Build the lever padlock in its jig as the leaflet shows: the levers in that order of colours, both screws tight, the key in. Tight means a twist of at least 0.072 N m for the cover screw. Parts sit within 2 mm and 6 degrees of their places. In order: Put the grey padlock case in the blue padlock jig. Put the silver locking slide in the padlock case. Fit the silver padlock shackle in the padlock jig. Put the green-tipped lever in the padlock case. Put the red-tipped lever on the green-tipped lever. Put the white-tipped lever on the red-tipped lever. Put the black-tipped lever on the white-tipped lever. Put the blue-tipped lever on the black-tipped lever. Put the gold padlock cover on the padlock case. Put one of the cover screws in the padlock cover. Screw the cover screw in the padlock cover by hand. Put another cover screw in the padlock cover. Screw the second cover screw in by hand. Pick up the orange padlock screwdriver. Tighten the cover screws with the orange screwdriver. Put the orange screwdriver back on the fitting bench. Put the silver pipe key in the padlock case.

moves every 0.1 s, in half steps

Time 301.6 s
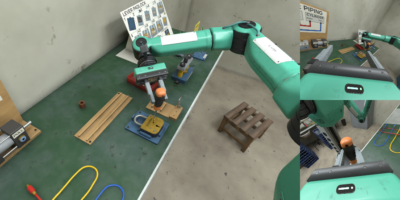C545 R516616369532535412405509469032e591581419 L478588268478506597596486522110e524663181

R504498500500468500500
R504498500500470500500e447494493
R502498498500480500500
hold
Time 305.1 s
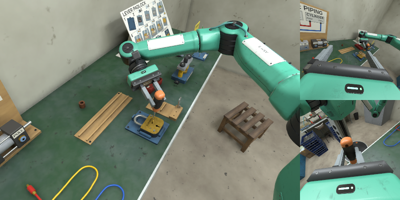C545 R516620370550537422414513451032e580581417 L478588268479506597596486522110e524664181

R500502498500524500500
R502504498500530500500
R504504498502532498500
R504504496502532496500
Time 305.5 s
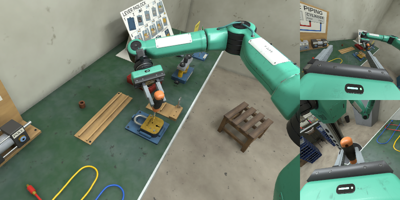C545 R516620370534537414406512468032e589581419 L478588268479506597596486522110e524664181

R502504498500532496500
R502504498500532498500
R504504498500532496500
R504504496500532496500
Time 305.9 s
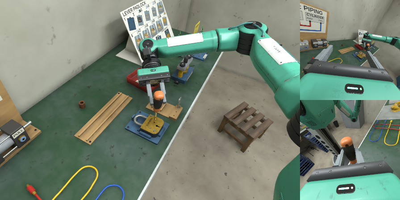C545 R516620370514537408401512490032e600581420 L478588268479506597596486522110e524664181

R502504496500532496500
R502504496500532498500
R502504498500532498500
R502502498500532498500
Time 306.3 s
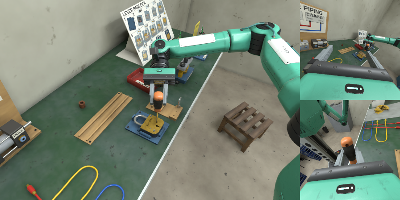C545 R515620370493537407401512512032e611581419 L478588268479506597596486522110e524664181

R502502496500530498500
R504502496500518498500
R504500498500508498500
R502500498
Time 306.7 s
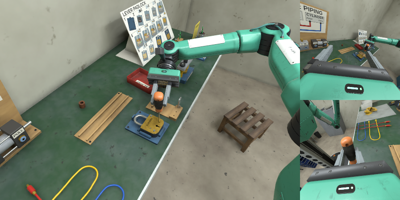C545 R515621370480537409404512526032e618581419 L478588268479506597596486522110e524664181

hold
hold
R502500496500514498500
R500500496500526498500
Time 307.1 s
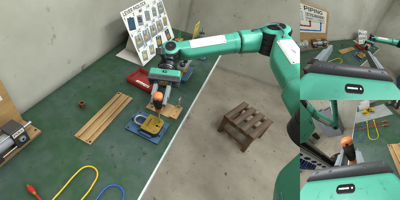C545 R515621370475537411406513532032e619581418 L478588268479506597596486522110e524664181

R502500498500534500500
R502500498500534500500
R500498496500534500500
R500498496498534500500
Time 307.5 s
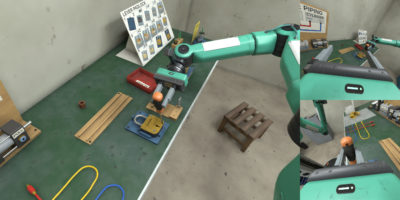C545 R515621369454538419416513553032e630580416 L478588268479506597596486522110e524664181

R500498498498534500500e547500488
R502498498500532500500
R500498498500520500500
hold
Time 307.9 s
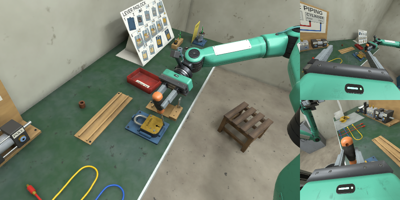C545 R515621370440537429428513568032e638579413 L478587268479506597596486522110e523664181

hold
hold
R504496496
hold
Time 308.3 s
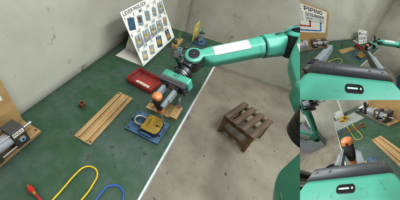C545 R515621370440537429428513568032e638579413 L478588268479506597596486522110e523664181

hold
hold
R500498498500514500500
R500498498500528500500
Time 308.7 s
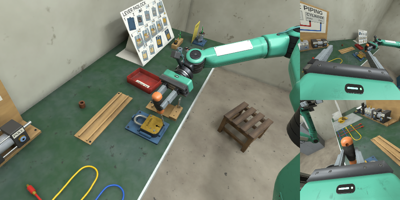C545 R514621370436537433432514572032e639579413 L478588269479506597596486522110e523664181

R500498498500534500500
R500498498500534500500e527496487
R500498500500534500500
R500496500502534500500
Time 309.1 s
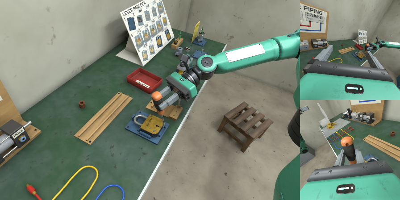C545 R514621370421537451452514587032e646577410 L478588268479506597596486522110e523664181

R502498500502532500500
R500496498500530500500
R500496498500520500500
hold
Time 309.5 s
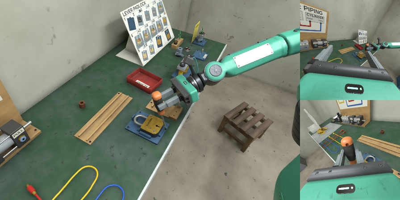C545 R514621370414538466468513594032e647569409 L478588268478506597596486522110e523664181

R502498498
hold
hold
hold
R502498498500492502500
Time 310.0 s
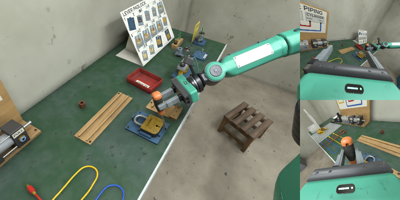C545 R514621370414538465468513594032e647569409 L478588268479506597596486522110e523664181

R502498496500484502500
R502492498500486500500
R502490498
R502484496
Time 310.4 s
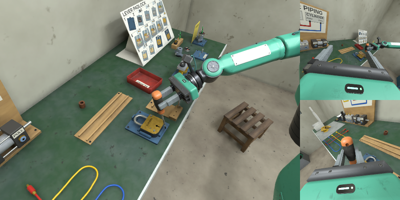C545 R514620370417537459461513591032e648574409 L478588269479507597596486522110e523664181

R502482496
R502486498
hold
hold
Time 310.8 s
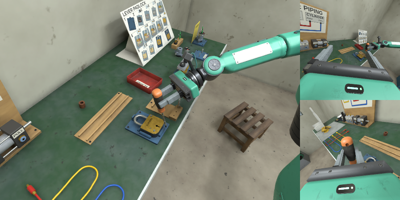C545 R514618370417538459461513591032e648573408 L478588268479506597596486522110e523664181

hold
R502494498
R502490498500498500500
R504492498500486500500
R504496498500474500500
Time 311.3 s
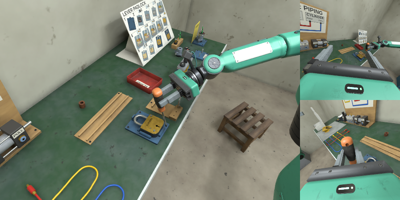C545 R514617370419538456457513589032e648574408 L478588268479506597596486522110e523664181

R502498498500468502500
R502498496500466500500
R502498496500468500500
R504496496500468500500
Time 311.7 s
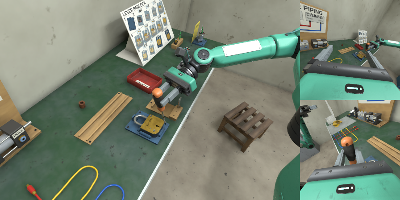C545 R514617370431537438437513577032e643579411 L478588269479506597596486522110e523664181

R504496498500468500500
R504498498500466500500
R502498498500466500500
R504498498500466500500
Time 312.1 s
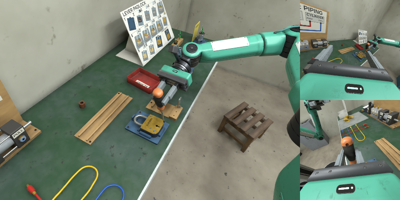C545 R515617370448537423421513559032e635580414 L478588268479506597596486522110e523664181

R504498498500468500500
R504498498500468500500
R504498498500468500500
R502496498500466500500
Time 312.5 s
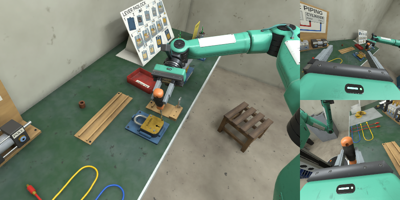C545 R515617370468537413409513539032e625580417 L478588268479506597596486522110e523664181

R502496498500466500500
R502498498500468500500
R504498498500468500500
R504498498500468500500e441498510
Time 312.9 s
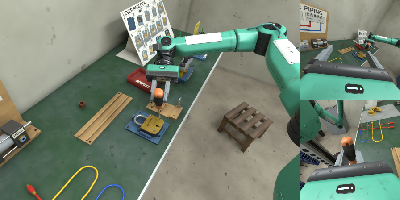C545 R515617370490537408402513516032e613581419 L478588268478506597596486522110e523664181

R504498498500466500500
R504496498500466500500
R504498498500466500500
R502498498500468500500
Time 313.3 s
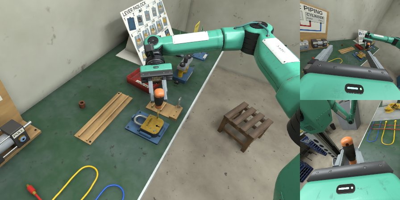C545 R516617370512537408401513492032e601581420 L478588268478506597596486522110e524664181

R502498498500468500500e438496500
R504496498500466500500
R502496500502466500500
R502498500502468500500
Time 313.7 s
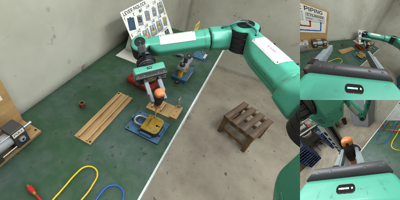C545 R516617370534537413406514469032e590580419 L478588268478506597596486522110e524664181

R502498498500480500500
hold
R504496498
hold
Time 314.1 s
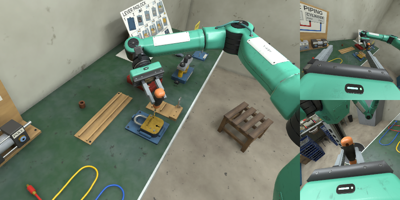C545 R516617370542537417409514461032e586581418 L478588268479506597596486522110e524664181

hold
hold
R500496496496506500500
R499494494492512503500
R499494494490518503500
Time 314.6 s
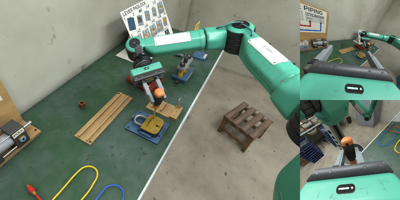C545 R516617370538535414407512464032e587581419 L478588268479506597596486522110e524664181

R499494492488520501500
R497494492486522501500
R497494492484524501500
R499496494486522501500
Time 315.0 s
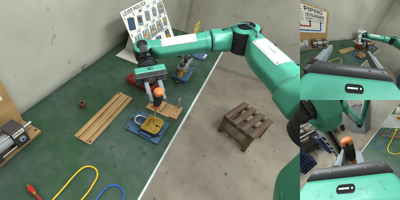C545 R515616369523526406403508478032e594582419 L478588268479506597596486522110e524664181

R501498494488518501500e526520500
R499498494490518501500e528536499 Le498498502
R501498494490516501500e530544497
R501498494490516501500e530538497
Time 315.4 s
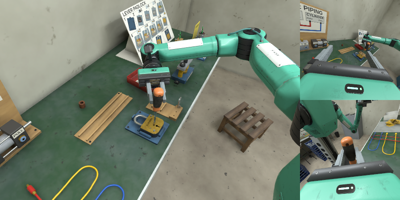C545 R515616368511518402401506490032e601588419 L478588268479506597596486522110e524664181

R502500496490514501500e526536496
R501500494490514501500e526540494
R502500496492512501500e522532494
hold
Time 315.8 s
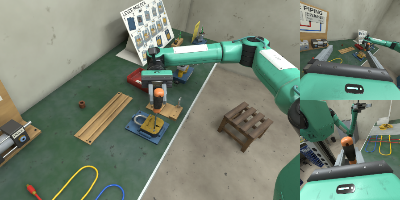C545 R515617367501512401400506500032e607595418 L478588268479506597596486522110e524664181

R502496498
hold
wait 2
R502498498
R500502500
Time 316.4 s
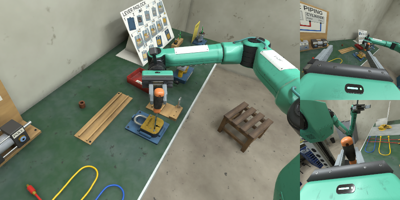C545 R515616368500511401400505500032e607595418 L478588268479506597596486522110e524664181

R500506500
R500506498
R502506498
R502506498
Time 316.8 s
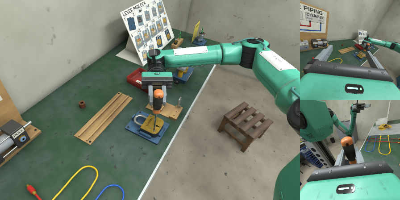C545 R515618368500511401400505500032e607596418 L478588268479506597596486522110e524664181

R502506498
R502506498
R502498498
hold
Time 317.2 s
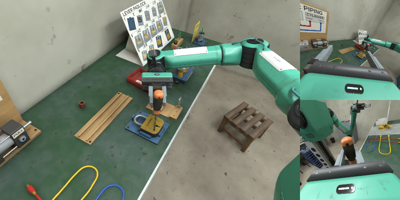C545 R515619368501511401400505500032e607596418 L478588268479506597596486522110e524664181

hold
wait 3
R502500498
R502502498502502502500
R500502498502510500500
